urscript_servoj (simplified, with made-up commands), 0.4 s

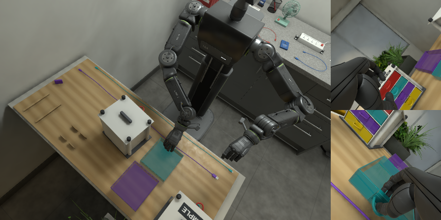R joints 68 -5 -93 57 21 -57 79, 627 124 41, 22 3 -97, 97 13 23, 18, tips 12 23 105, 18 54 105, 3 54 105, -11 54 102, -23 56 92. L joints 41 68 -33 107 55 -39 15, 604 332 257, 51 -3 -86, -81 31 -50, 15, tips 14 -20 90, 14 -59 92, 5 -36 62, -8 -34 55, -18 -33 50. Torso joints 799. Base. Camera 1008 206 1010, -47 -22 -85, -60 79 14
right: servoj([1.1875, -0.0917, -1.6284, 1.0034, 0.3727, -1.0011, 1.3703])
right: rq_move(198)
right: set_thumb([0.012, 0.023, 0.105])
right: set_index([0.018, 0.054, 0.105])
right: set_middle([0.003, 0.054, 0.105])
right: set_ring([-0.011, 0.054, 0.102])
right: set_little([-0.023, 0.056, 0.092])
left: servoj([0.7172, 1.1955, -0.5783, 1.8703, 0.9549, -0.6873, 0.2659])
left: rq_move(207)
left: set_thumb([0.014, -0.020, 0.090])
left: set_index([0.014, -0.059, 0.092])
left: set_middle([0.005, -0.036, 0.062])
left: set_ring([-0.008, -0.034, 0.055])
left: set_little([-0.018, -0.033, 0.050])
set_torso([0.799])
set_base([0.000, 0.000, 0.0000])

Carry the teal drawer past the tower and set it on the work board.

right: servoj([1.2306, -0.0646, -1.5947, 1.0827, 0.4062, -1.0652, 1.3429])
right: rq_move(181)
right: set_thumb([0.012, 0.021, 0.105])
right: set_index([0.018, 0.058, 0.105])
right: set_middle([0.003, 0.058, 0.105])
right: set_ring([-0.011, 0.058, 0.102])
right: set_little([-0.023, 0.059, 0.092])
left: set_little([-0.017, -0.033, 0.049])
set_base([0.000, 0.000, -0.0003])
